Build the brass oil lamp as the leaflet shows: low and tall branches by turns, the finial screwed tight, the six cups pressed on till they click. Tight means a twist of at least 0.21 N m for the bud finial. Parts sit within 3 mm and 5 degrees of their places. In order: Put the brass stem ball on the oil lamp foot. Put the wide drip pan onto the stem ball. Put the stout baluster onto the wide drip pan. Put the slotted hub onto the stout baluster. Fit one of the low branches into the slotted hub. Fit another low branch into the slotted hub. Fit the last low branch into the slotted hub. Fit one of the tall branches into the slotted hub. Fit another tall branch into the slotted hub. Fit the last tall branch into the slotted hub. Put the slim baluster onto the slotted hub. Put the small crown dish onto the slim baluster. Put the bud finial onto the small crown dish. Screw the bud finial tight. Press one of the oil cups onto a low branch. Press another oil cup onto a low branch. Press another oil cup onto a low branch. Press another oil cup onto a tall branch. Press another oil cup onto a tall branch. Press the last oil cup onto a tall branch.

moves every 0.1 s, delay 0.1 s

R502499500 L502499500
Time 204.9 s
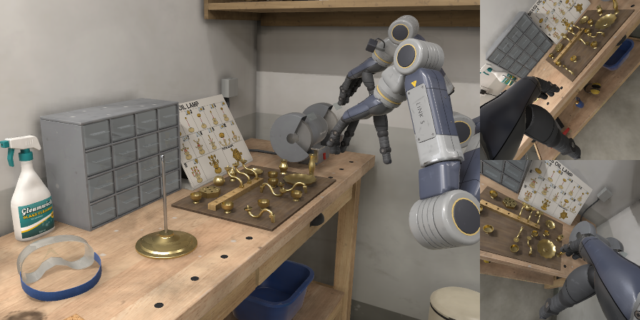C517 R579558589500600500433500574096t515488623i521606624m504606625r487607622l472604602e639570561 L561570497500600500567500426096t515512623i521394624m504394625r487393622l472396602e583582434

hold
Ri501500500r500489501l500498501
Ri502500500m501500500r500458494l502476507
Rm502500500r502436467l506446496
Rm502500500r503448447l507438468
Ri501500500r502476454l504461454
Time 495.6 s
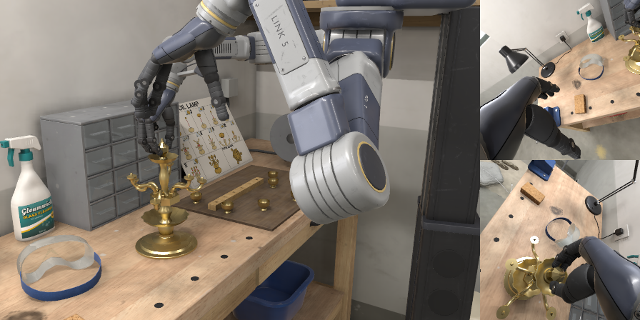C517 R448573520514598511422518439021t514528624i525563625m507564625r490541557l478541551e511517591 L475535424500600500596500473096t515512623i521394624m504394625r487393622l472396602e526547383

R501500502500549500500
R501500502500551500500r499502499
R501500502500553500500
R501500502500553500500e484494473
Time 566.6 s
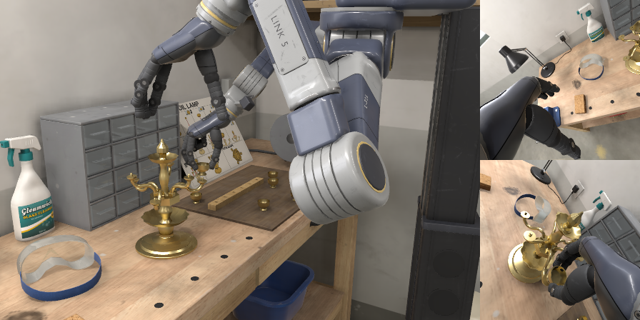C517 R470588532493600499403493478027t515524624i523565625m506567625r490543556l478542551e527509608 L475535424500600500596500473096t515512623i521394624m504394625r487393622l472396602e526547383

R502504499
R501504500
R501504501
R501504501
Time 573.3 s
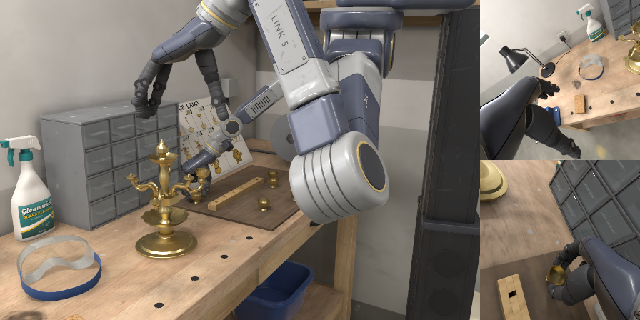C517 R459628590500600500402500479030t515522624i524567626m507567625r490540566l479539560e545531616 L475534424500600500596500473096t515512623i521394624m504394625r487393622l472396602e526547383

Rt501506499i500495499m500498499l500500499
Rt501515497i499491499m499496498r500500497l500500498
Rl501500497
Rt501515497i499492498m500495498r500500497
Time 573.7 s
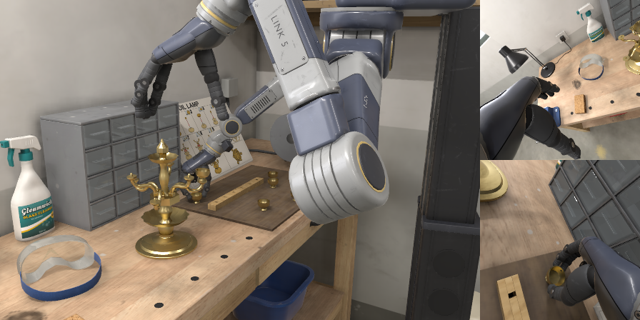C517 R459628590500600500402500479028t515522624i524566626m506566625r490540565l479539559e545531616 L475535424500600500596500473096t515512623i521394624m504394625r487393622l472396602e526547383

Rt502516497i499491497m500494498r500500497l501501497
Ri498490497r500500497
R501499500t502516496i498490497r500500497l500500497
R501493500t502517496r500500497l500500498
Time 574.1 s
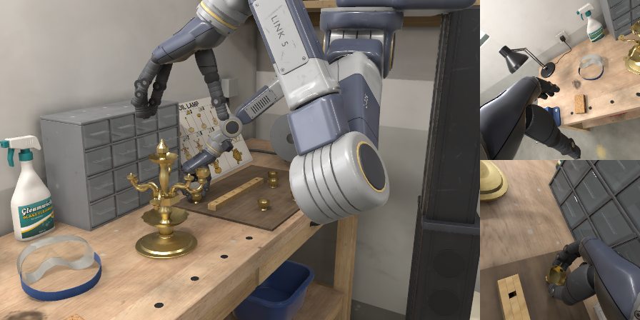C517 R459628590500600500402500479028t514523624i524566626m506565625r490540561l479540555e545531616 L475535424500600500596500473096t515512623i521394624m504394625r487393622l472396602e526547383

R500485498l500500498
R495478490t502518496i499489497r500501497l500501498
R489473480m500493497e482477497
R481469469500499499500t503518495i498489497l500501498e474478492
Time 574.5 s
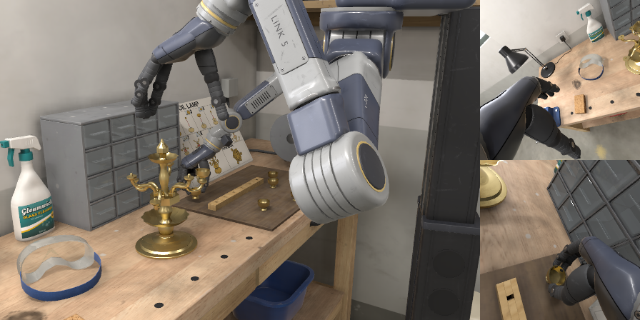C517 R457621587500600500402500479027t514523624i524566626m506566625r491540558l479540553e542524616 L475534424500600500596500473096t515512623i521394624m504394625r487393622l472396602e526547383

R476467461t503519495r499501499e471481488
R473467457499500499500i498488497l500501499e470483485
R473467457499500499500r499501499e469484482
R474466456499500499500t502520494r500502499e470485479 Le502498499
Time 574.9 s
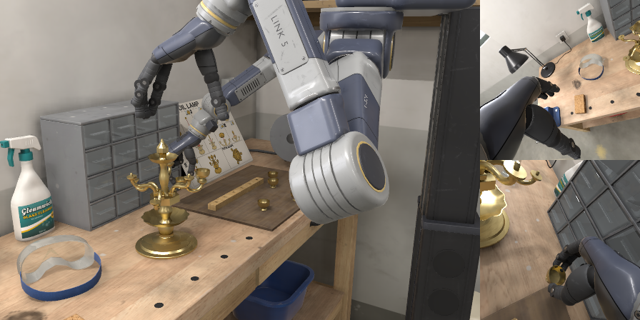C517 R447607570501600499402501478027t515523624i524566626m506565625r490541557l478541551e529516609 L475535424500600500596500473096t515512623i521394624m504394625r487393622l472396602e526547382

R475466456499500499500i498487496e470487478
R475467456499499499500e471488474
R475469456499499499500t502521494m500492497e472489472
R476470458499500499500e474491471
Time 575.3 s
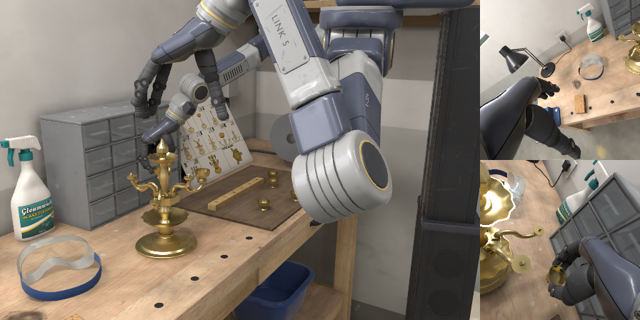C517 R435593550504600498403503477027t515524624i525566626m506565625r490543556l478541551e516510598 L475535424500600500596500473096t515512623i521394624m504394625r487393622l472396602e527547382

R478474461e477493471
R484485472
R492497484500500500500
R497505494
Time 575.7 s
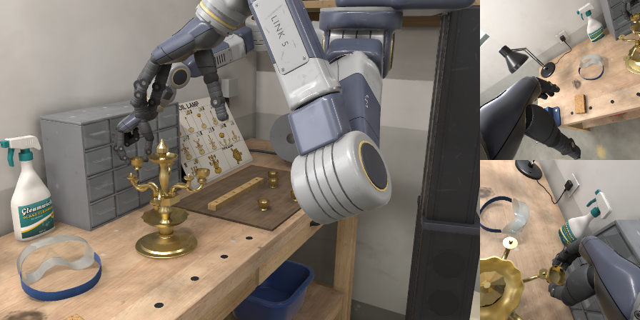C517 R427585535505600498403504478027t514524624i525566626m506565625r490543556l478541551e509509588 L475535424500600500596500473096t515512623i521394624m504394625r487393622l472396602e527547382

R500507499
R502504501
Rt504521495i497486496
hold
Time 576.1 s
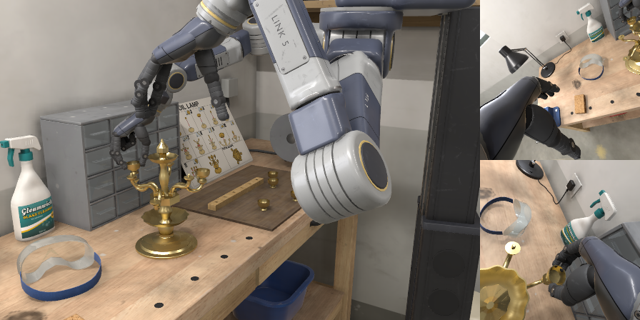C517 R426587534505600498403504478027t514524624i525566626m506565625r490543556l478541551e508510587 L475535424500600500596500473096t515512623i521394624m504394625r487393622l472396602e527547382

hold
hold
hold
R502500502
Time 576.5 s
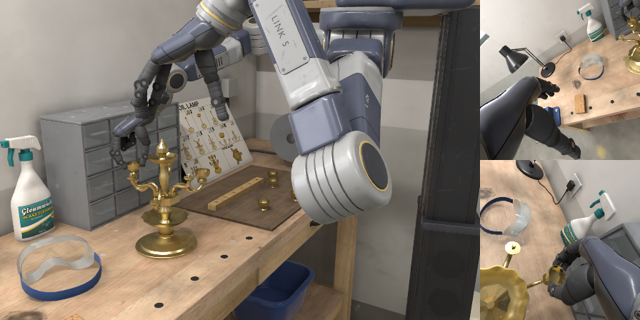C517 R426587534505600498403504478027t516523624i524566626m506565625r490543556l478541551e508510588 L475535424500600500596500473096t515512623i521394624m504394625r487393622l472396602e527547382

hold
Rt502521494i498486495m500493498
hold
hold
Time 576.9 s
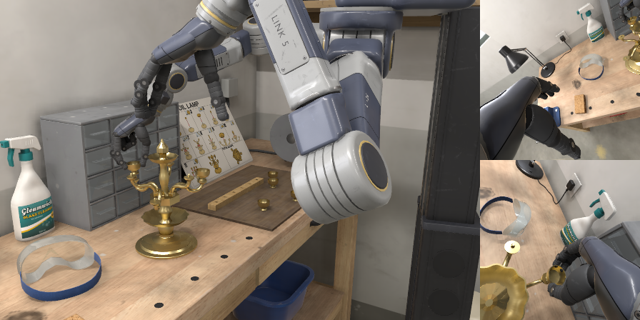C517 R426587534505600498403504478027t515523624i524566626m507565625r490543556l478541551e509510588 L475535424500600500596500473096t515512623i521394624m504394625r487393622l472396602e527547382

R501500501499500500500
R500502502497500500500
R500504502496500500500
R501505502
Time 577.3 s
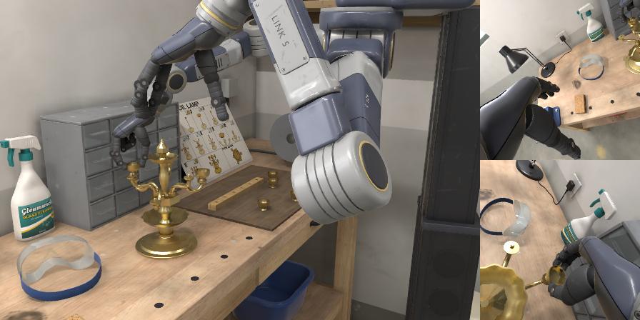C517 R426588534505600494403504477027t515523624i524566625m507565625r490543556l478541551e509512589 L475535424500600500596500473096t515512623i521394624m504394625r487393622l472396602e527547382

R502504501499500500500
R502504500
R502505500
R502505500
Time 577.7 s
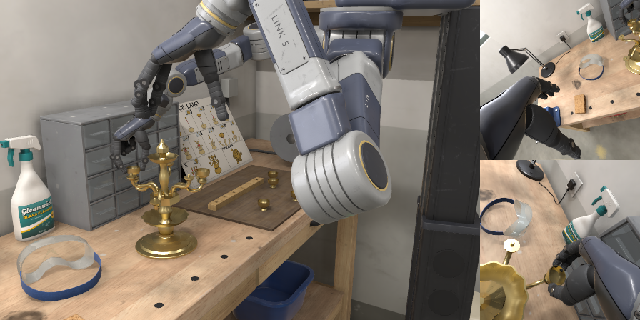C517 R426591534505600493403504477027t515523624i524566625m507565625r490543556l478541551e509514589 L475535424500600500596500473096t515512623i521394624m504394625r487393622l472396602e527547382

R502503501
R502502501
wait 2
R502502500t502516496i498489497m500495498
Rt501505499i499496499m500498499
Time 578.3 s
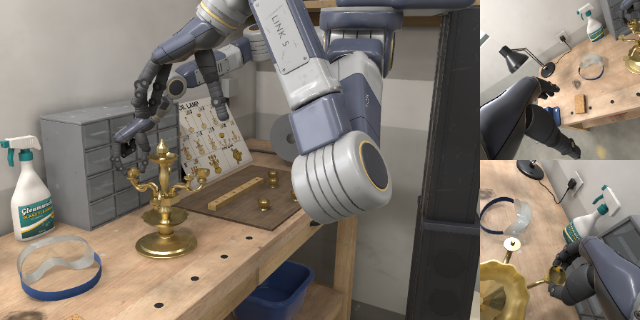C517 R426591534505600493403503477027t515523624i524566625m507565625r490543556l478541551e509515588 L475535424500600500596500473096t515512623i521394624m504394625r487393622l472396602e527547382

Rt500499500i500501500m500501500
Rt500498500i500502500m500502500
Rt500497500i500503500m500503500
R502498501t500496500i500504500m500504500
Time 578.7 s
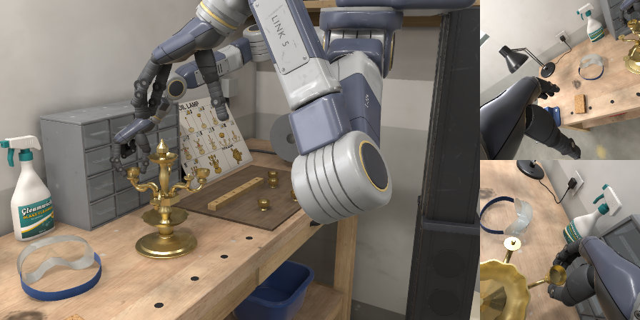C517 R426592534505600493403504477032t515521624i524568626m507567625r490543556l478541551e509515588 L475535424500600500596500473096t515512623i521394624m504394625r487393622l472396602e527547382

R502492502t500493500i500510500m500510500r500500503l500500503
R501485502t500496500r500499504l500499503e500493501
R501485502i499506500r500498507l501498506e500491500
R501488501l500498504
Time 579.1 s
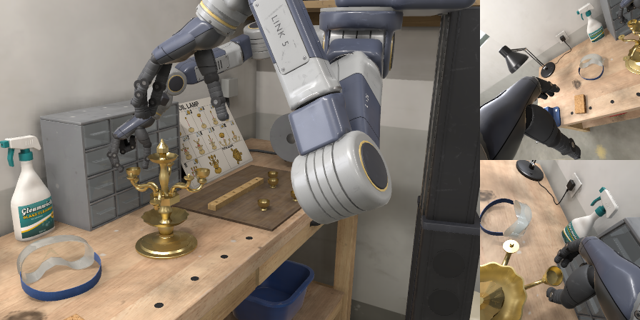C517 R426588535505600493403504477046t515516624i524577626m507577625r490542560l478540555e509512589 L475535424500600500596500473096t515512623i521394624m504394625r487393622l472396602e527547382

R501493501r500500503l500500503
Rr500500502l500500502
Rr500500502
Rr500499503
R503499501t500498500i500502500m500502500r500500502l500500501
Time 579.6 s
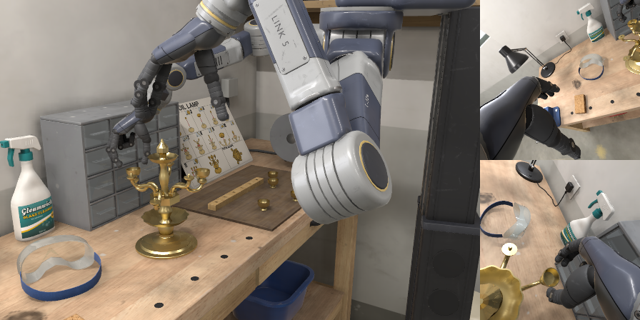C517 R425586535505600493403504477047t515516624i524578626m507577625r490541565l478539558e509511589 L475535424500600500596500473096t515512623i521394624m504394625r487393622l472396602e527547382

R507496503500498500500r500499501
R513493506500495500500
R524490512500491501500
R535489518500487501500
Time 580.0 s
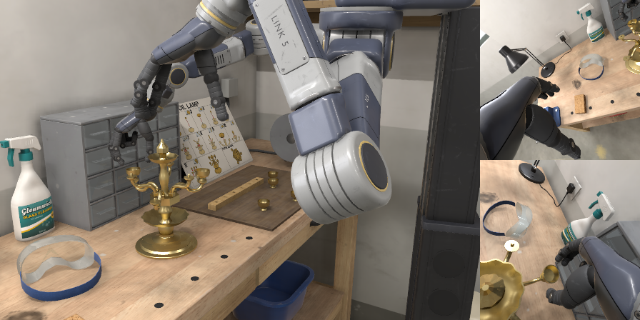C517 R429584536506600494404504472050t515514624i524579626m507579625r490540566l478539559e514510595 L475535424500600500596500473096t515512623i521394624m504394625r487393622l472396602e527547382

R544488522501482501500e533497534
R550489524501478501500e538501534
R553492525501476501500e545510534
R554499524500475501500e546517530
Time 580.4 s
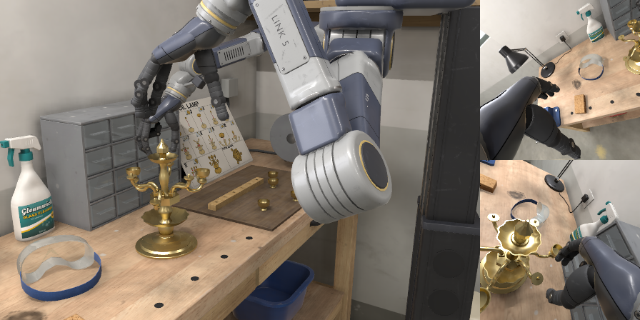C517 R448579547504600497416502447050t515514624i524579626m507579625r490540566l478539559e531511611 L475534424500600500596500473096t515512623i521394624m504394625r487393622l472396602e527547382

R552509523500474501500
R550519522500474502500
R548527521500475502500
R546531520500476501500e536528507
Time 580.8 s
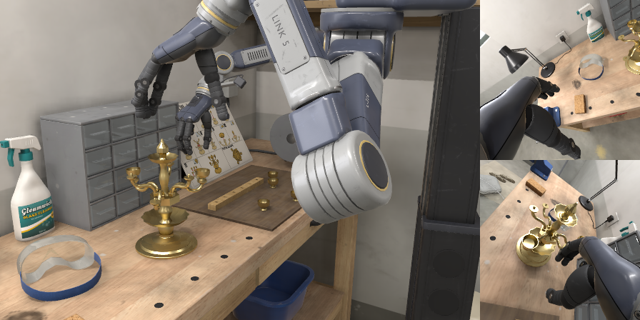C517 R470585557502600499441500419050t515514624i524579626m507579625r490540566l478539559e550523619 L475534424500600500596500473096t515512623i521394624m504394625r487393622l472396602e527547382

R546533519500478501500e532523503
R546533519500481501500e533522501
R545533520500489500500e537519500
R544533520500496500500e540514499
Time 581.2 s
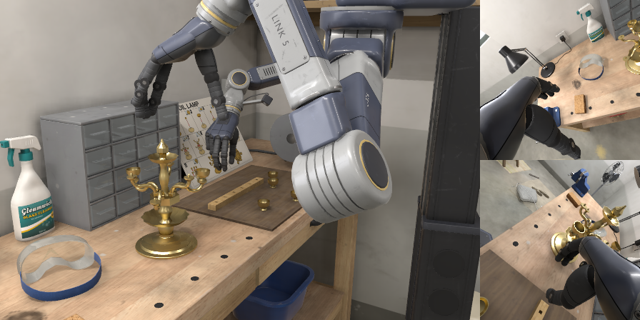C517 R489599566500600499468499405050t515514624i524579626m507579625r490540566l478539559e566532620 L475535424500600500596500473096t515512623i521394624m504394625r487393622l472396602e527547382

R542531519
R539529517
R531524513
R522518509
